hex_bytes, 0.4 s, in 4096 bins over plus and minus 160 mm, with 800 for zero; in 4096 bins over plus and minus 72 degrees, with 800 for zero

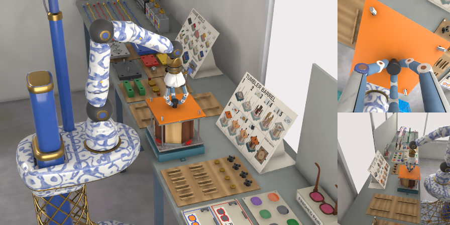R 29 1116 1885, 2 100 3, 24 3 -97, 27, tips 0 -22 147, 19 11 146, -19 11 147. Base. Camera 1349, 0 53 85, 100 0 0

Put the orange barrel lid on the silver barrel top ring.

8008017D880080080EE9A8008187ED7E87EC7DC8167EB7E1800800800
